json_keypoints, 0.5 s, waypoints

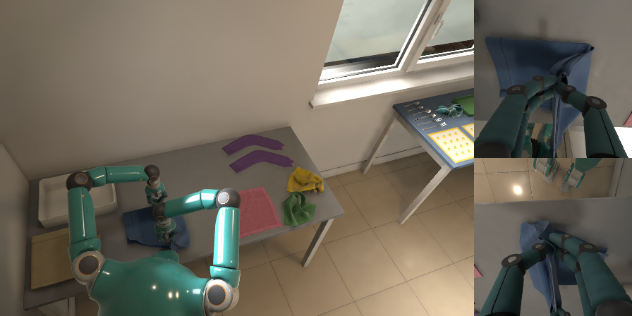R 306 69 148, 0 0 -100, -50 87 0, 0, tips 0 -7 144, 12 2 146, -12 2 147. L 486 178 147, 0 1 -100, 50 -87 -1, 0, tips 0 10 144, 12 -2 145, -12 -2 145. Base. Camera -356 -275 1567, 65 6 -76, 17 -98 7
{"right": {"points": [306.0, 69.3, 268.2, 311.4, 60.5, 148.2, 301.4, 77.8, 148.2], "thumb": [0.0, -7.3, 143.8], "index": [11.5, 2.0, 145.6], "middle": [-11.5, 1.7, 146.6]}, "left": {"points": [485.3, 176.7, 267.3, 490.6, 169.6, 147.2, 480.7, 187.0, 147.4], "thumb": [0.0, 10.4, 144.3], "index": [11.5, -2.5, 144.8], "middle": [-11.5, -2.5, 145.3]}, "base": [0.0, 0.0, 0.000]}

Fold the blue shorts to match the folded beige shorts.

{"right": {"points": [286.0, 103.8, 247.4, 297.5, 84.6, 129.1, 287.6, 101.8, 127.0], "thumb": [0.0, 18.4, 127.3], "index": [11.5, -17.4, 134.1], "middle": [-11.5, -21.0, 132.2]}, "left": {"points": [464.1, 212.0, 245.6, 474.9, 194.4, 127.0, 465.0, 211.7, 125.2], "thumb": [0.0, -16.1, 128.3], "index": [11.5, 15.6, 134.6], "middle": [-11.5, 17.0, 134.0]}, "base": [0.0, -0.1, 0.000]}
